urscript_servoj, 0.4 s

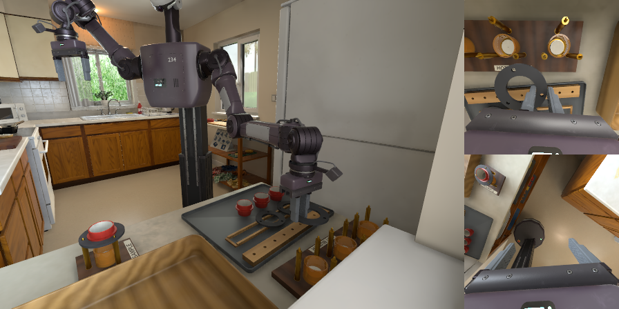R joints -8 139 37 122 -75 51 150, 374 -238 514, 0 0 -100, 0 -100 0, 110. L joints 26 21 40 62 -20 -94 22, 478 579 130, 0 0 -100, 73 -68 0, 23. Torso joints 872. Base. Camera 1059 557 452, -93 -27 -26, -27 96 -1
servoj([-0.1471, 2.4264, 0.6457, 2.1308, -1.3034, 0.8899, 2.6198]) # right
rq_move(0) # right
servoj([0.4466, 0.3719, 0.7021, 1.0786, -0.3520, -1.6491, 0.3925]) # left
rq_move(202) # left
set_torso([0.872])
set_base([0.000, 0.000, 0.0000])

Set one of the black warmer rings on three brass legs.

servoj([-0.1460, 2.4252, 0.6439, 2.1313, -1.3043, 0.8894, 2.6179]) # right
servoj([0.6243, 0.5990, 0.6510, 0.7172, -0.4220, -1.5464, 0.1767]) # left
rq_move(225) # left
